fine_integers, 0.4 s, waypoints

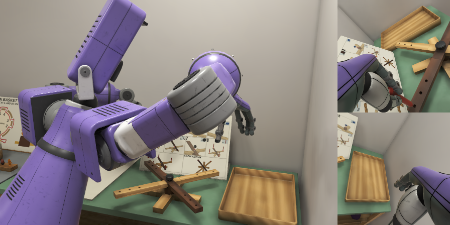R 405 -267 380, 0 0 -100, 100 0 0, 96, tips 15 -12 123, 21 106 124, 4 106 125, -13 107 122. L 524 294 183, 0 3 -100, -69 72 3, 3, tips 15 -35 124, 24 -50 125, 6 -56 125, -10 -43 56. Base. Camera -340 -862 699, 62 74 -26, 76 -65 0
40476,-26731,38013,-22189,-22227,20,9600,1495,-1204,12306,2111,10564,12424,395,10633,12532,-1254,10668,12163,52358,29426,18321,-11720,29066,491,263,1464,-3495,12406,2426,-4955,12537,589,-5560,12526,-1027,-4317,5598,0,0,0

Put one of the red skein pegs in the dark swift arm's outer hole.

40426,-26697,38032,-22184,-22225,6,9600,1492,-1200,12307,2113,10562,12425,393,10631,12533,-1256,10666,12164,52556,29305,17121,-11716,29008,452,0,1579,-4540,12103,2276,-4533,12375,551,-5012,12291,-1025,-4320,5591,-5,-9,1
